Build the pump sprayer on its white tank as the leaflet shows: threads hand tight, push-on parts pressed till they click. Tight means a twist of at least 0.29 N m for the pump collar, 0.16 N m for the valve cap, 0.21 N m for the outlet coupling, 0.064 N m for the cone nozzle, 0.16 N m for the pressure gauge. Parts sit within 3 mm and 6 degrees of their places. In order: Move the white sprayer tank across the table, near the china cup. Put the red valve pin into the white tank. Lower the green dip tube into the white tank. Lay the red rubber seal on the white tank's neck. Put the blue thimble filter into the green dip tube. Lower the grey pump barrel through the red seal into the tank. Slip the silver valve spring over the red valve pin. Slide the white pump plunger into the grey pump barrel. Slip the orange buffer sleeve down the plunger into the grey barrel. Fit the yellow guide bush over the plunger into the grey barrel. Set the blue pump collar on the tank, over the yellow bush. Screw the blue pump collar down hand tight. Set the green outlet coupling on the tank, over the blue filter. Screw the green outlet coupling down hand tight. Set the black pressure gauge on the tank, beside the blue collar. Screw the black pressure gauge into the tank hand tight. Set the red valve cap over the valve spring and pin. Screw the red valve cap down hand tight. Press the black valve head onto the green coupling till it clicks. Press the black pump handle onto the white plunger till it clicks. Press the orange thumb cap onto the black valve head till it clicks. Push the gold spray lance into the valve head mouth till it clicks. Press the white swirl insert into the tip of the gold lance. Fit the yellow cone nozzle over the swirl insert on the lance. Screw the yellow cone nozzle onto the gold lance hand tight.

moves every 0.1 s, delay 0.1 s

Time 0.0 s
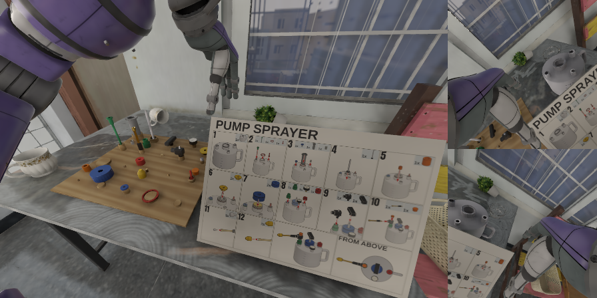C534 R589515295500600500541500591096t515488623i521606624m504606625r487607622e611506217 L498522332500600500459500409096t515512623i521394624m504394625r487393622e421507306 E524534

hold
E510502
E534507
E567514
E600521
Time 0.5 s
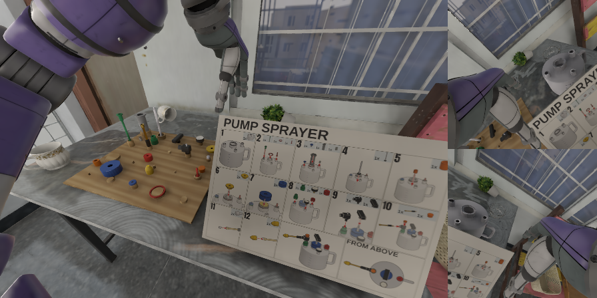C535 R597515284500600500552500585096t515488623i521606624m504606625r487607622e609505204 L511521331500600500448500414096t515512623i521394624m504394625r487393622e431507315 E531535

E621526
E626527
E614524
E587518
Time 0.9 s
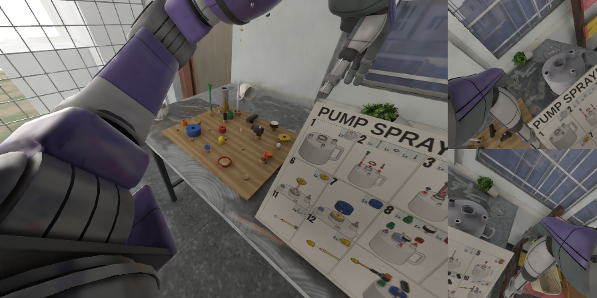C541 R613512235500600500585500553096t515488623i521606624m504606625r487607622e587503158 L557519315500600500415500447096t515512623i521394624m504394625r487393622e478504337 E558541

E552511
hold
hold
hold
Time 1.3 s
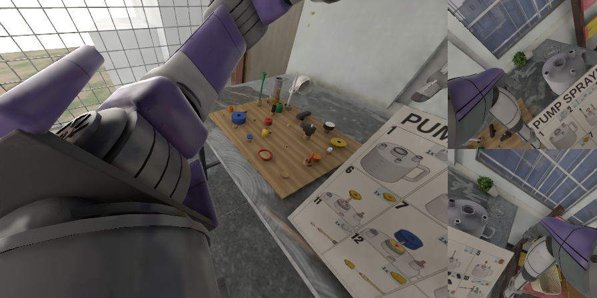C544 R611511209500600500595500531096t515488623i521606624m504606625r487607622e568502140 L577518300500600500405500469096t515512623i521394624m504394625r487393622e505503339 E572544

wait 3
R500499500 L500499500
R499493500e505503505 L499493500e511509499
R499484500e508502509 L499484499e521513496
R500480500e508497510 L500480500e523511492
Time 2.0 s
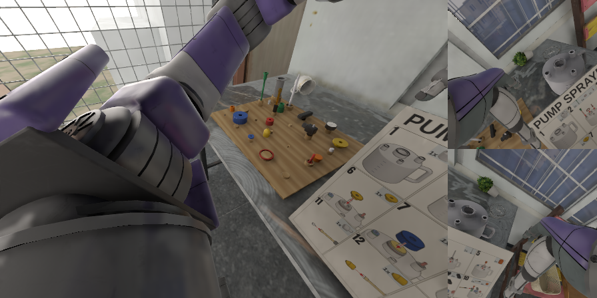C544 R611510208500600500595500531096t515488623i521606624m504606625r487607622e569503140 L577517300500600500405500469096t515512623i521394624m504394625r487393622e507506339 E572544

R500481499e505493508 L500481500e520507491
R501486500e503493506 L501486500e516506490
Re504499505 Le513506493
hold
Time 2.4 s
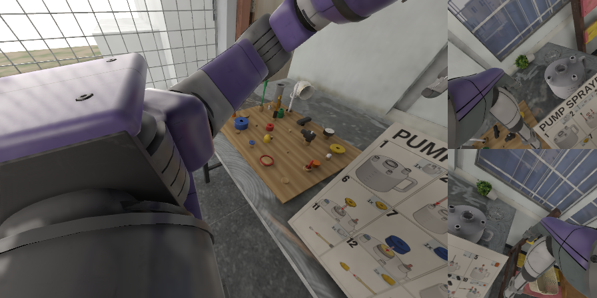C544 R613510209500600500595500531096t515488623i521606624m504606625r487607622e574509145 L579517300500600500405500469096t515512623i521394624m504394625r487393622e518517336 E572544

R501501500
R500499500 L500499500
hold
hold
Rr500499500 L500500500
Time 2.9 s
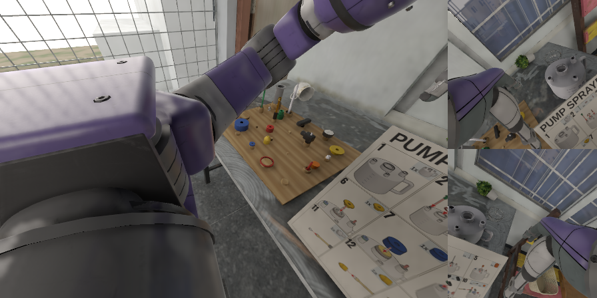C544 R614511209500600500595500531096t515488623i521606624m504606625r487607622e575510146 L579518300500600500405500469096t515512623i521394624m504394625r487393622e519519336 E572544

Ri501500500m501500500r500482501
Ri502500500r501452490
Ri502500500m502500500r502438461
Rr502457449
hold
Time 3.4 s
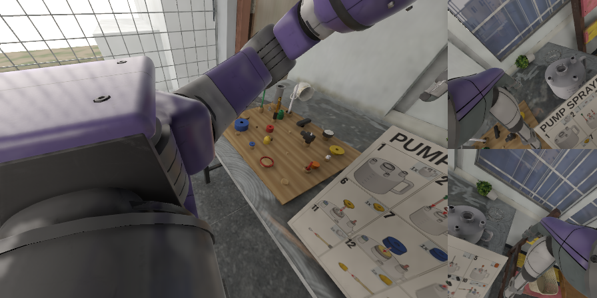C544 R614511209500600500595500531096t515488623i523605624m505606625r488556609e575510146 L579518300500600500405500469096t515512623i521394624m504394625r487393622e519519336 E572544

Rr501498481
Rr500500493
Rr500500496
R500500501r500500498
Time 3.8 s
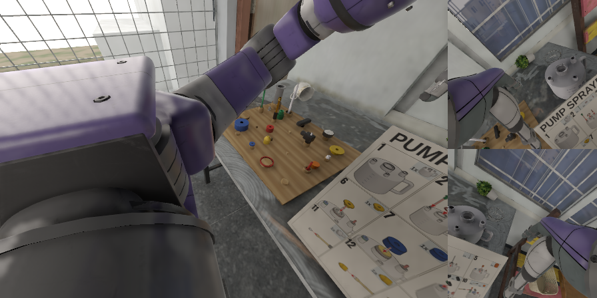C544 R614511209500600500595500531096t515488623i523606624m506606625r490540567e575510146 L579518300500600500405500469096t515512623i521394624m504394625r487393622e519519336 E572544

R499502504501499502500
R498503509503498503500
R496505514505497505500e501501502
R494506519507496507500e501500502
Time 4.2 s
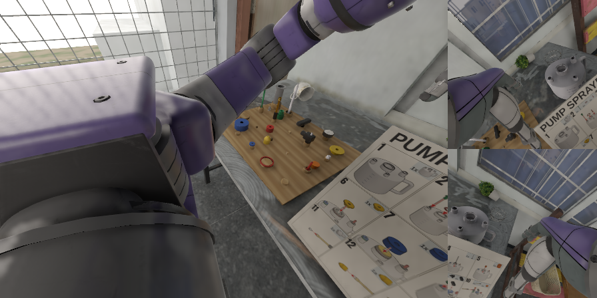C544 R613512211498600502595502532096t515488623i523606624m506606625r490540566e575511146 L579518300500600500405500469096t515512623i521394624m504394625r487393622e519519336 E572544

R493506523508496509500e503501506
R490507528510495511500e503501506
R488508532512495513500e503502506
R485505534514495516500e504503508
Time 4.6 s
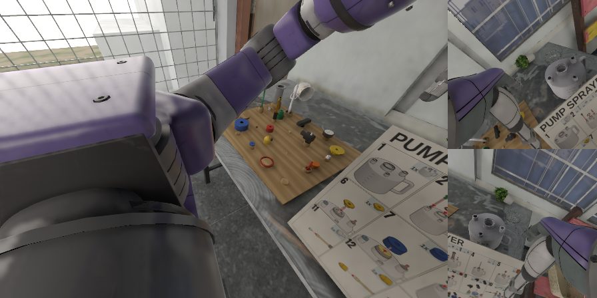C544 R608515224481597515591511540096t515488623i523606624m506606625r490540566e577511149 L579518300500600500405500469096t515512623i521394624m504394625r487393622e519519336 E572544

R483504537515496519500e505502511
R481501539517497521500e505502511
R479496541518498524500e505503512
R479491542519499528500e505503513
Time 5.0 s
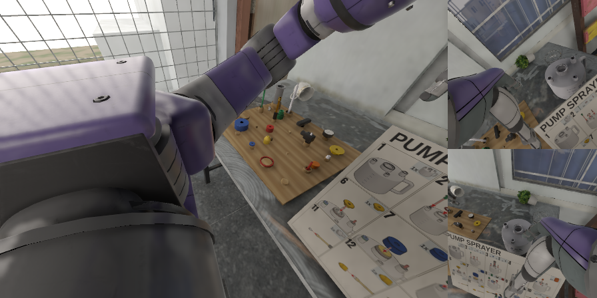C544 R601516239457584532584525549096t515488623i523606624m506606625r490540566e578512153 L579518300500600500405500469096t515512623i521394624m504394625r487393622e519519336 E572544

R482486541519501530500e505505513
R485480541520503534500e505505514 Le499500501
R491476540520505538500e506507514
R499471538519508540500e505506515
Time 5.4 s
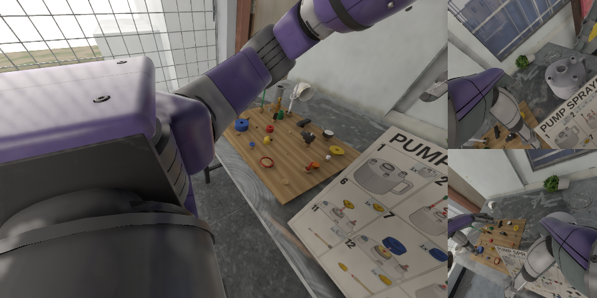C544 R590506260424537553565548559096t515488623i523606624m506606625r490540566e581513161 L579518300500600500405500469096t515512623i521394624m504394625r487393622e519518336 E572544

R509468536518510543500e504505516 Le502502499
R520471533517511545500e504506515
R532473530516513548500e504508516
R542475525514514549500e503507516
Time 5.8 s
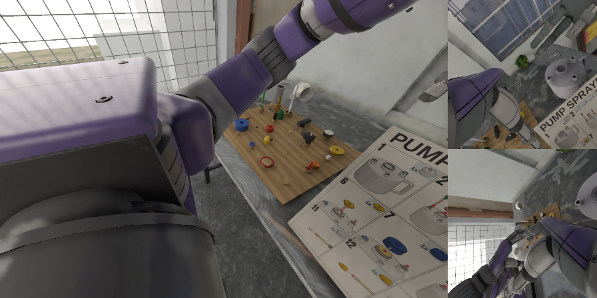C544 R594492275427478565540564566096t515488623i523606624m506606625r490540566e582515167 L579518300500600500405500469096t515512623i521394624m504394625r487393622e520520336 E572544

R551481521513515550500e503506517
R557487516513516550500e503506516
R557492509512515549500e501504511
R553493503512515547500e501499509
